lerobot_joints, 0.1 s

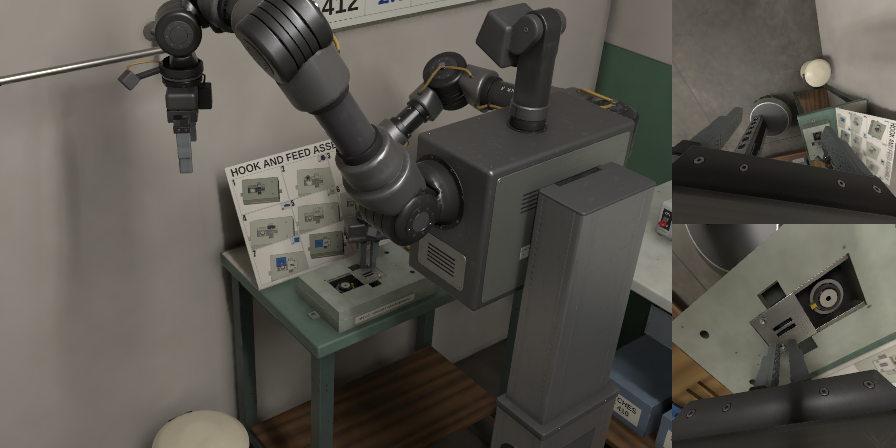R joints 92 -7 -126 88 -54 3 27, 468 -1 67, 0 0 -100, 37 93 0, 14. L joints 3 147 3 106 -73 56 -5, 344 495 548, 0 0 -100, 86 -51 0, 110. Torso joints 817. Base. Camera -824 1043 1169, 69 -51 -52, -58 -81 2
{"right_j1.pos": 92.1, "right_j2.pos": -6.8, "right_j3.pos": -126.2, "right_j4.pos": 88.3, "right_j5.pos": -53.7, "right_j6.pos": 3.1, "right_j7.pos": 26.9, "right_grip.pos": 12, "left_j1.pos": 2.7, "left_j2.pos": 147.1, "left_j3.pos": 2.6, "left_j4.pos": 106.3, "left_j5.pos": -73.1, "left_j6.pos": 55.6, "left_j7.pos": -5.3, "left_grip.pos": 100, "t1.pos": 816.5, "forward.pos": 0.0, "left.pos": 0.0, "turn_left.pos": 0.0}

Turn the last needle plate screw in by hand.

{"right_j1.pos": 92.4, "right_j2.pos": -7.2, "right_j3.pos": -127.5, "right_j4.pos": 88.3, "right_j5.pos": -52.4, "right_j6.pos": 3.4, "right_j7.pos": -1.9, "right_grip.pos": 12, "left_j1.pos": 2.7, "left_j2.pos": 146.8, "left_j3.pos": 2.6, "left_j4.pos": 106.6, "left_j5.pos": -72.9, "left_j6.pos": 55.4, "left_j7.pos": -5.0, "left_grip.pos": 100, "t1.pos": 818.2, "forward.pos": 0.0, "left.pos": 0.0, "turn_left.pos": 0.0}
